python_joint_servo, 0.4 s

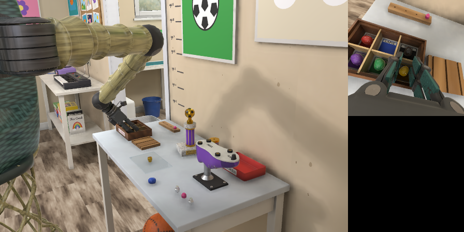R joints 91 3 52 83 56 74 130, 841 69 805, 54 -35 -76, -54 -84 0, 27. Torso joints 748. Base. Camera -407 -877 1344, 84 46 -29, 48 -88 -3
arm.servo_j([1.580, 0.045, 0.903, 1.448, 0.985, 1.283, 2.275])
arm.gripper.move(0.027)
torso.move(0.748)
base.move(0.000, 0.000, 0.000)

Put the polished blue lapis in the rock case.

arm.servo_j([1.594, 0.050, 0.909, 1.462, 0.993, 1.291, 2.272])
